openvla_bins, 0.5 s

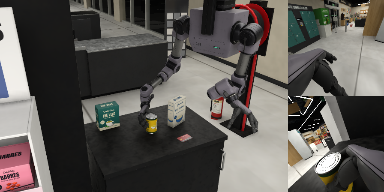R 42 171 1705, 54 73 -41, -75 21 -62, 75, tips 19 -10 124, 23 80 128, 5 81 129, -14 79 126, -32 67 111. L 471 156 1289, -16 99 -5, -94 -14 31, 96, tips 15 12 123, 26 -105 124, 5 -106 125, -16 -106 122, -40 -102 103. Base. Camera 940, -1 -91 -42

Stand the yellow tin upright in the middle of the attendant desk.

114 106 137 128 128 128 255 126 128 127 129 142 127 128 144 126 127 145 126 124 146 127 128 128 128 128 128 128 255 128 128 128 128 128 128 128 128 128 128 128 128 128 128 128 128 128 128
